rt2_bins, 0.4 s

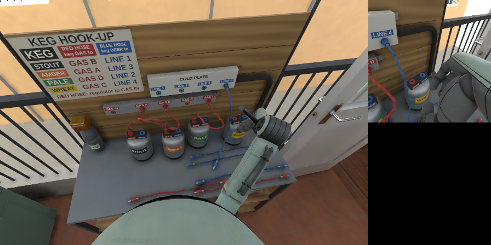R 550 -300 361, 36 30 -88, 62 -79 -1, 14, tips 22 33 128, 23 80 130, 8 52 89, -14 48 80. Base. Camera 105 -7 953, 63 -5 -78, -9 -100 0

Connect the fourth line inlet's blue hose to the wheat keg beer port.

0 90 125 101 129 126 187 223 128 128 128 128 128 128 128 128 128 128 128 128 128 128 128
